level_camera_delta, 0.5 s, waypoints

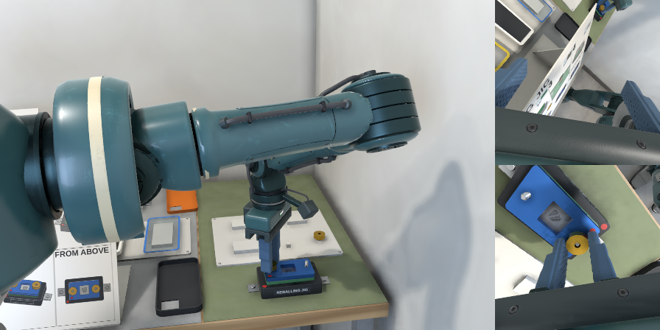R 22 527 830, 0 100 0, -42 0 -91, 25. L -482 224 845, 73 68 4, 43 -41 -81, 110. Base. Camera 1435, -1 37 93, 100 4 0

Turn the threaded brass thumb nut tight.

R500500500500503500514
